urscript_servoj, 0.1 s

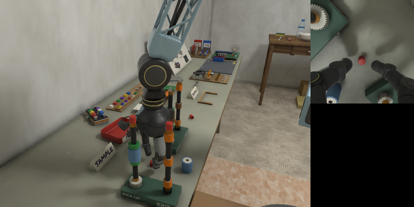R joints -40 42 -2 116 -2 21 71, 520 361 40, 4 -1 -100, 86 -51 4, 36, tips 0 -31 176, 30 125 157, 0 28 177, -30 123 159. Torso joints 528. Camera 180 830 499, 51 -74 -43, -82 -57 0
servoj([-0.7048, 0.7359, -0.0292, 2.0251, -0.0342, 0.3592, 1.2460])
rq_move(195)
set_thumb([0.000, -0.031, 0.176])
set_index([0.030, 0.125, 0.157])
set_middle([0.000, 0.028, 0.177])
set_ring([-0.030, 0.123, 0.159])
set_torso([0.528])

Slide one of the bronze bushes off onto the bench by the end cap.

servoj([-0.7050, 0.7345, -0.0293, 2.0241, -0.0341, 0.3618, 1.2461])
rq_move(197)
set_thumb([0.000, -0.030, 0.176])
set_ring([-0.030, 0.125, 0.156])
